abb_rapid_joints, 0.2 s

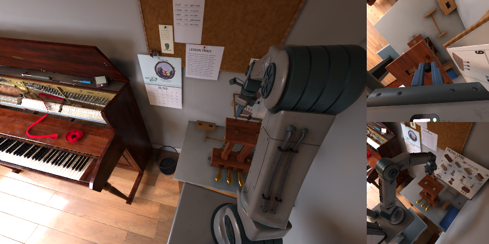R joints -21 20 -21 102 8 59 113, 537 30 435, 0 0 -100, 90 -44 0, 15. Torso joints 593. Base. Camera -2 172 920, 62 18 -76, 28 -96 0
MoveAbsJ [-20.8,20.3,-21.3,102.4,8.1,59.1,112.8], vmax, fine, tool0;
g_MoveTo 14.6;
Set_torso [592.8];
Set_base [0.0,0.0,0.0];

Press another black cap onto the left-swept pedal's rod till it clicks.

MoveAbsJ [-20.8,20.8,-21.1,102.6,8.4,58.4,112.8], vmax, fine, tool0;
g_MoveTo 0.0;
